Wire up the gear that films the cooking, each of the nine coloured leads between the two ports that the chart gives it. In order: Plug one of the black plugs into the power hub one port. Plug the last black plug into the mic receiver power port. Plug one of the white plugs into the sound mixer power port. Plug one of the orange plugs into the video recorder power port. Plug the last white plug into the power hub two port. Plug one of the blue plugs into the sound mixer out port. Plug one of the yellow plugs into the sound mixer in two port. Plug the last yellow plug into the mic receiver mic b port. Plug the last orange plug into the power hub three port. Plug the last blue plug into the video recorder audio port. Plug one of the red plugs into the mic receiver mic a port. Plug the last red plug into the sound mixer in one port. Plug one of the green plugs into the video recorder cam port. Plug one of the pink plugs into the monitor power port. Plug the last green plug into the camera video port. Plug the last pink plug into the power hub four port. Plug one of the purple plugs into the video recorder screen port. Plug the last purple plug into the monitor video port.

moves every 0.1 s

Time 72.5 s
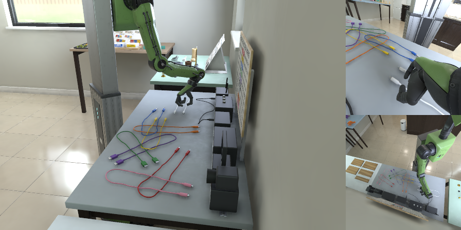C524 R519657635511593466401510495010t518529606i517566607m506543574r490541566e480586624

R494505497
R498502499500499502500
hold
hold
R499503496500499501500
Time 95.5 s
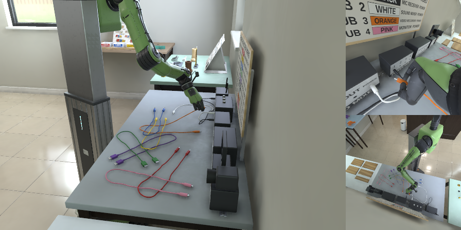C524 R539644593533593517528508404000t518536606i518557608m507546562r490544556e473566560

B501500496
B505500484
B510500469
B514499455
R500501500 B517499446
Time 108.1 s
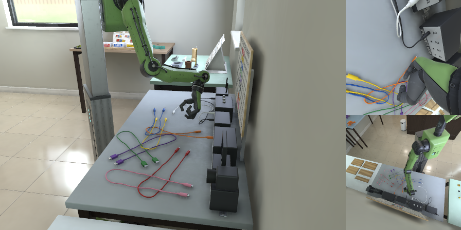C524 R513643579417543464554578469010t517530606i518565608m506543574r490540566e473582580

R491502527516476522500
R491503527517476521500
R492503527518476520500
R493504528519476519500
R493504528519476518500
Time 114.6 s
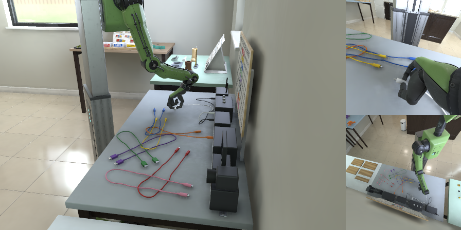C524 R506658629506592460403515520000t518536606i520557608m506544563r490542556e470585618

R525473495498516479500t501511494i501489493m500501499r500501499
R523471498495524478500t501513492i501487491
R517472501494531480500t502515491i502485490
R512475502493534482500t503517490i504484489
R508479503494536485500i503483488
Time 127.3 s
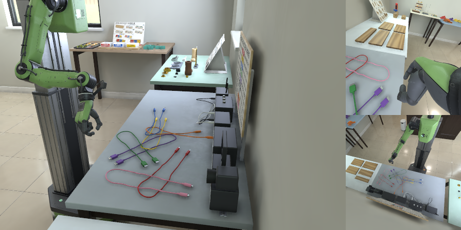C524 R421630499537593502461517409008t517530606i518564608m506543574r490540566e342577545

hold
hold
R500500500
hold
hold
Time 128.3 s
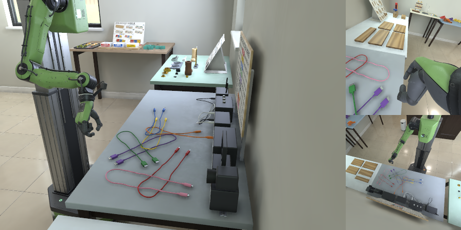C524 R421631499537593502461517409008t517530606i518564608m506543574r490540566e343578545

R500523500e500523500
R501527500e500524501
R500528501e501524502
R500525501e500524501
R500519501e500522499
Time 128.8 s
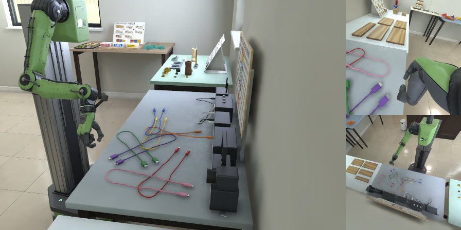C524 R421644499537593502461517410008t517530606i518564608m506543574r490540566e343590545

R500511500e500516499
hold
R500500500
hold
hold
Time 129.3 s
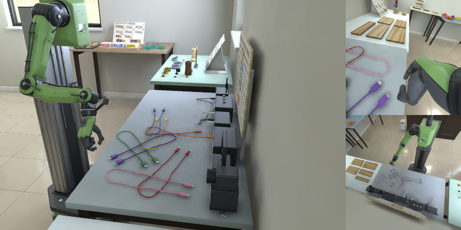C524 R421647499537593502461517409008t517530606i518564608m506543574r490540566e343594545

R501501501500499500500
R508501503500496500500
R516502506501491500500
R527503511501485500500
R536504514500480500500
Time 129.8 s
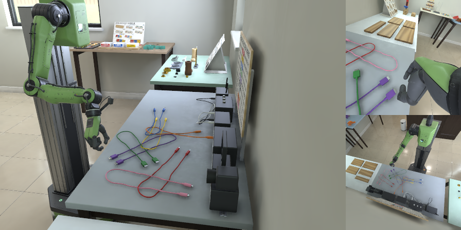C524 R429648503536593508476518405008t517530606i518564608m506543574r490540566e346596547

R546505518499475499500
R552506521497471499500
R554507523496470498500
R555507523494470498500
R555506523492471498500
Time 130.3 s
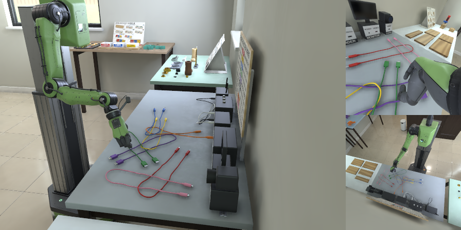C524 R456652514530594519527511404008t517530606i518564608m506543574r490540566e363600555

R553506522491472498500
R546508519491476498500
R538509516491480498500
R526510511494487499500
R515511507497493500500
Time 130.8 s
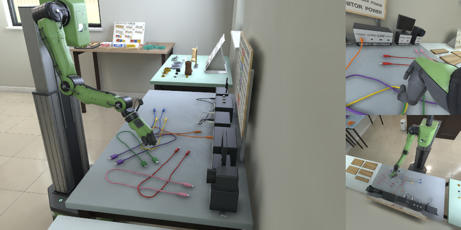C524 R476656522525595516558498419008t517530606i518564608m506543574r490540566e380598561

R506508503499497500500
hold
R500500500
hold
R500501500500500500500
R500503499499498502500
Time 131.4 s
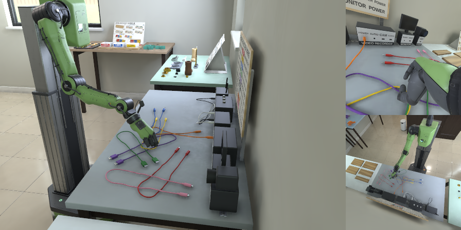C524 R477658522525596515560497420008t517530606i518564608m506543574r490540566e382598561

R501506498497496503500
R502510498497495504500
R502513498497495505500
R501513498498496504500
R500512498498497502500
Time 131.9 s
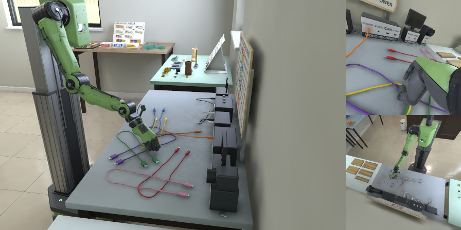C524 R477664521517598513566498425008t517530606i518564608m506543574r490540566e387595560

R500509499
R500505500
hold
R500503500
Rt501504501i501495500
Rt501502501
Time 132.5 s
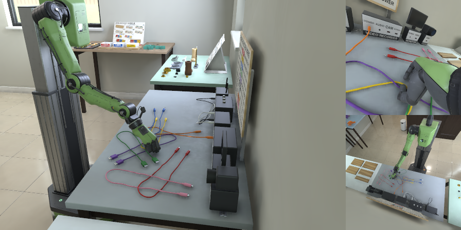C524 R477665521517598512567498426008t517531606i518563608m506543574r490540566e388595560

Rt501499501i501495500
R500503499i500495500
Rt500498501i500495500
Rt500499501i500495500
Ri501494499
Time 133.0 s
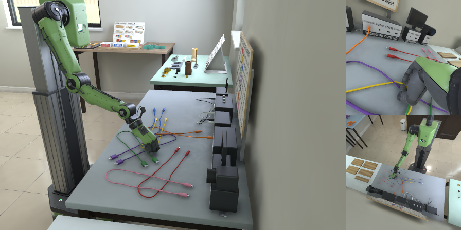C524 R477665521517598512567498426004t517531605i519555608m506543574r490540566e388595560

Ri501495499
Ri501495499
Ri500496499
Rt501505499i501496497m500500499
Rt500502501i500498499m500501500
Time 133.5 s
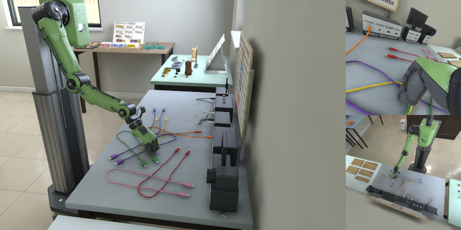C524 R477665521517598512567498426000t517531605i520549607m506543574r490540566e388595560

Rt500501500i500498499m500501500
Rt501508497i502491495m500500498r500500498
Rt502515493i504485489m500500497r500500497
Rt502519490i504483486m500500497
Rt502519490m500500497r500500497
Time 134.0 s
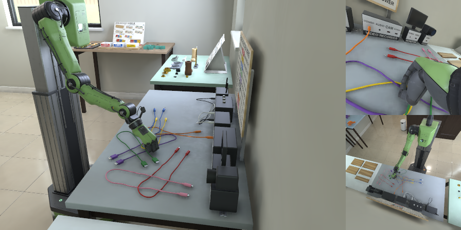C524 R477665521517598512567498426000t517535606i520548607m506544571r490540563e388595560

Rt502519489m500500497r500500497
Rm500500497
R500501499m500500497r500501497
R499499499m500500497
R498495498t503519488m500500497r500501497
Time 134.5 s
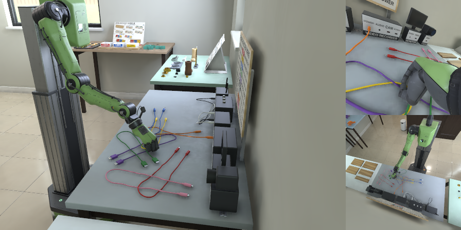C524 R477665521517598512567498426000t517535606i520548607m507544566r490541559e388595560

R497489498m500500497
R496485498499501500500r500501498
R495484498m500501498
R497486498r500501499
R498490499t503519488r500501499
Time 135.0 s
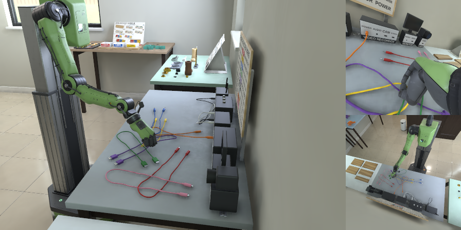C524 R475658519517598511566497425000t517535606i520548608m507545563r490542556e384597560

R499495500
R500498500500500500500
hold
hold
R500496501500500502500
R500491502501500504500
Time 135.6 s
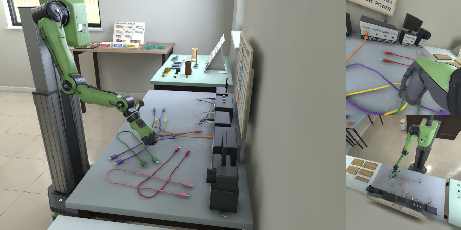C524 R475656520515598511566499425000t517535606i520548608m507545563r490543555e383597560

R501486503502500506500
R501483504502500508500
R501479504503499511500
R500474505504499513500
R500465507505500513500
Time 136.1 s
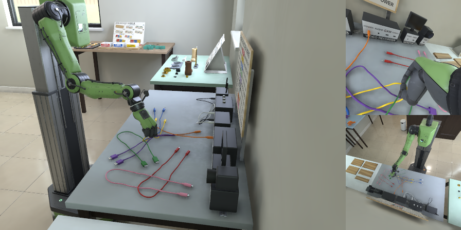C524 R474645522497599516565514426000t517535606i520548608m507545563r490543555e389594559

R500458508505499513500
R500451510503499509500
R500446511502499504500
R499443512499499498500
R499441512497499493500
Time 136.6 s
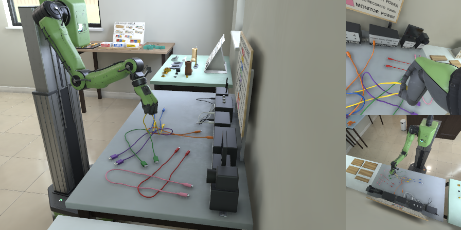C524 R474618527491598519566520427000t517535606i520548608m507545563r490543555e396590557

R498443513497499490500
R499442513496499489500
R499443513496499488500
R499443512496499488500
R499443513497499488500
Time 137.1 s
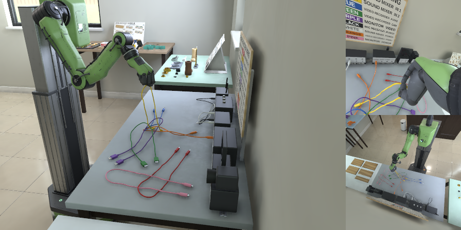C524 R473588533511599512569501428000t517536606i520548608m507545563r490543555e396590558

R500443513497499487500
R500445513497498486500
R499448512497498487500
R499452511497499488500
R499456509498499489500
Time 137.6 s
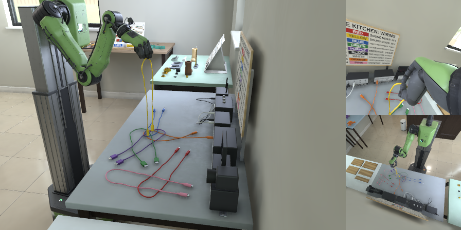C524 R474561539534594507568480430000t517536606i520548608m507545563r490543555e403585557

R499462508498499490500
R500467507498499491500
R500472507498499493500
R500476506499499494500
R499481505499499495500
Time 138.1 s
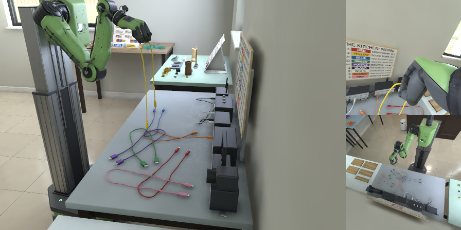C524 R474545542547588504566469432000t517536606i520548608m507545563r490543555e410580557

R500486503499499496500
R500493502
R500498501500500499500
hold
R500500500
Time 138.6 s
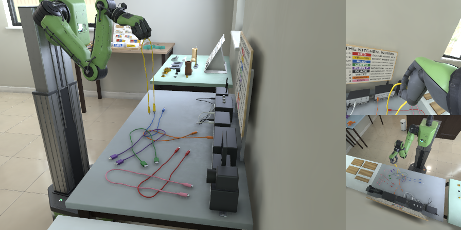C524 R474542543549587504565466432000t517536606i520548608m507545563r490543555e411579558

hold
hold
hold
hold
hold
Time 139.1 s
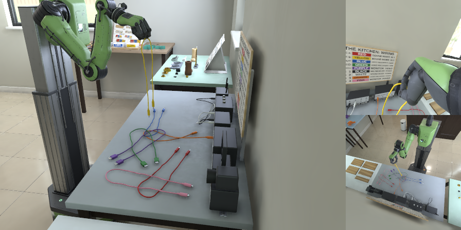C524 R474542543549587504565466432000t517536606i520548608m507545563r490543555e411579557

hold
hold
hold
hold
hold
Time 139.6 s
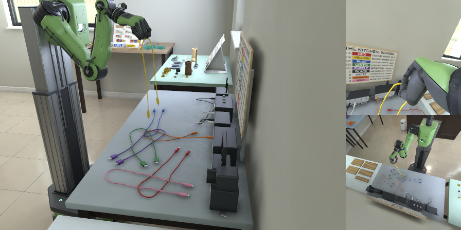C524 R474542543549587504565466432000t517536606i520548608m507545563r490543555e411579557

hold
hold
hold
hold
hold
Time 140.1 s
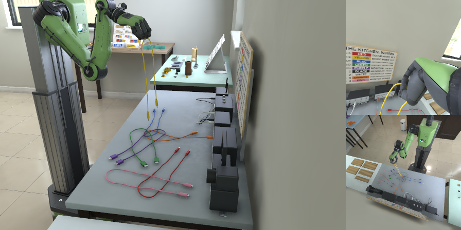C524 R474542543549587504565466432000t517536606i520548608m507545563r490543555e411579557

hold
hold
hold
hold
hold
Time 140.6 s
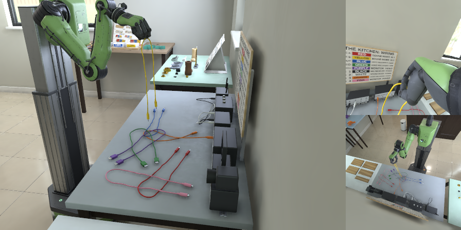C524 R474542543549587504565466432000t517536606i520548608m507545563r490543555e411579557

hold
hold
hold
hold
hold
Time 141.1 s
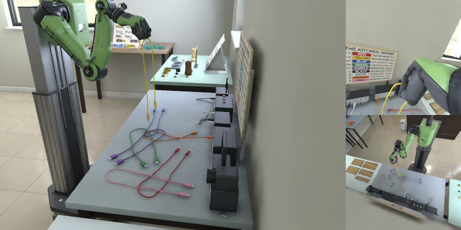C524 R474542543549587504565466432000t517536606i520548608m507545563r490543555e411579557

hold
hold
hold
hold
hold
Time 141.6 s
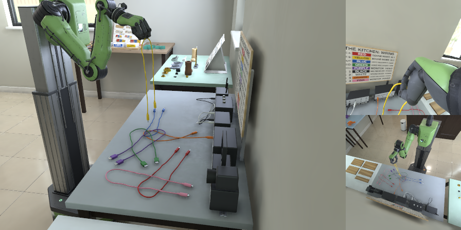C524 R474542543549587504565466432000t517536606i520548608m507545563r490543555e411579557

hold
hold
hold
hold
hold
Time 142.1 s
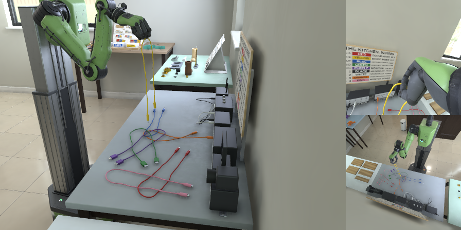C524 R474542543549587504565466432000t517536606i520548608m507545563r490543555e411579557

hold
hold
hold
hold
B501500505
B502500513
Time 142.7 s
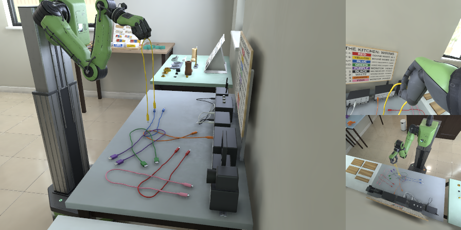C524 R474542543549587504566466432000t517536606i520548608m507545563r490543555e411579558

B504500523
B506500532
R502500501 B507500542
B508500550
B510501558
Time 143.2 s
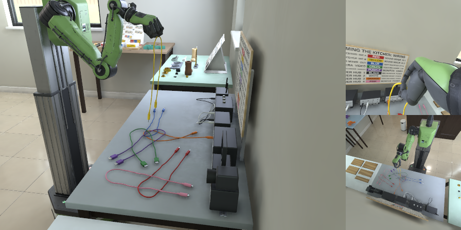C524 R488542558548587511574466441000t517536606i520548608m507545563r490543555e423579565

B511501564
R501500502 B512501570
B513501574
R500500502500500500500 B514501579
B514501582
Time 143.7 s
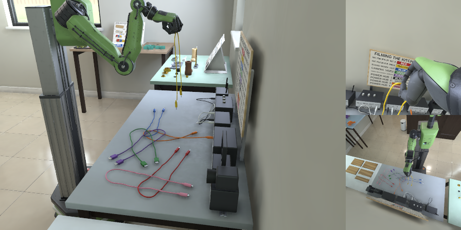C524 R508542594544587523586466462000t517536606i520548608m507545563r490543555e444579584

B515501584
B515501585
B515501585
B514501584
R499499500 B514501582
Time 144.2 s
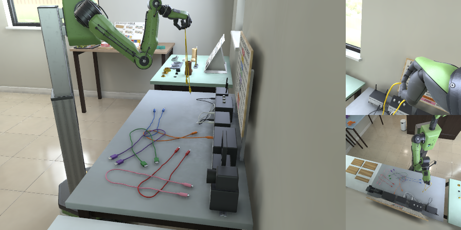C524 R520543642535587535594467490000t517536606i520548608m507545563r490543555e462579613

B513501578
B513501573
B512501567
B511501561
B509501554
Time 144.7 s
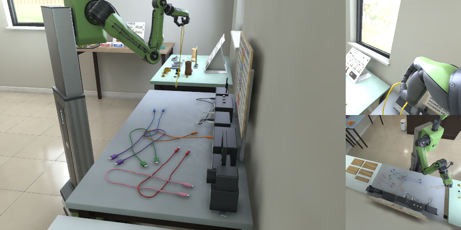C524 R518543684525587542593467514000t518536606i520548608m507545563r490543555e469579641

B508501546
R499499499 B507501537
B505500528
R500500499 B503500519
B501500510
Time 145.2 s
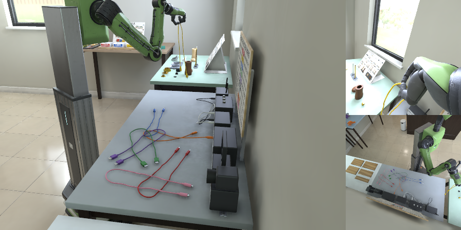C524 R513543703519587545591466526000t518536606i520548608m507545563r490543555e470578655

R499499498
hold
hold
hold
hold
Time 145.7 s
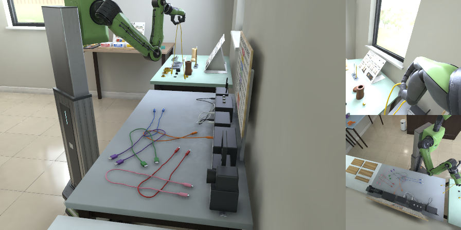C524 R513542704519587545590466526000t518536606i520548608m507545563r490543555e470579655

hold
R502499499500501500500
R506499499
R509499498500502500500
R511500498500503500500
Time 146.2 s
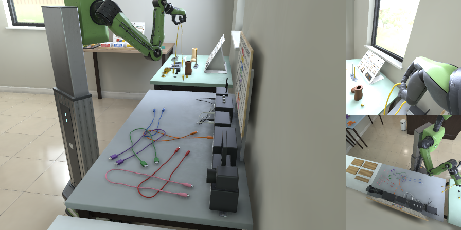C524 R515542703520587545591466525000t518536606i520548608m507545563r490543555e472578654

R514500498499503500500
R516502497498503499500
R516508496496502498500
R515515495494500497500
R512521494492498496500
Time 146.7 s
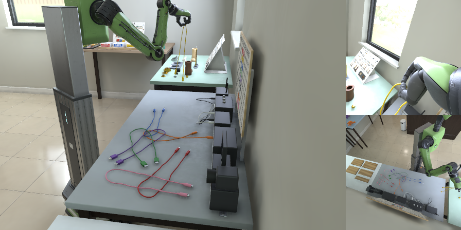C524 R523545701523589539591466524000t518536606i520548608m507545563r490543555e474578650

R509525493491497496500
R507528492491498497500
R506530491492498498500
R501536489491498499500
R495542487490497500500
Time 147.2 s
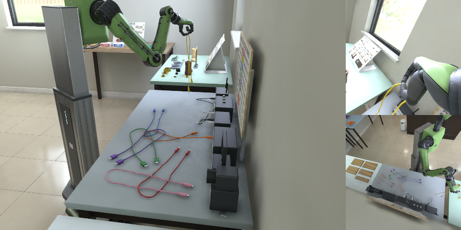C524 R526561696526593526588466533000t518536606i520548608m507545563r490543555e470585641

R486547486489494500500
R479549486489493501500
R474549486490493503500
R472549485492495504500
R471547484493497506500
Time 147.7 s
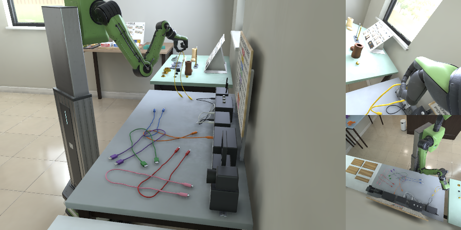C524 R516586688521597512585476547000t518536606i520548608m507545563r490543555e456597628

R470546482494499509500
R469545482494500510500
R469546482494500510500
R469545482494500510500
R469545482494500511500
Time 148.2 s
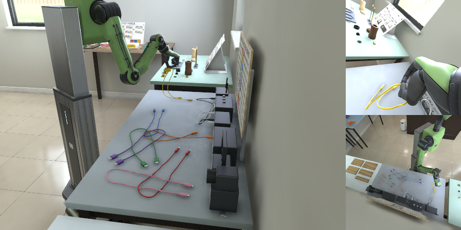C524 R499610678504600501586496550000t518536606i520548608m507545563r490543555e440603616

R469544482495501510500
R470543483496501510500
R471542484498502509500
R472541484499503507500
R473538484501504506500
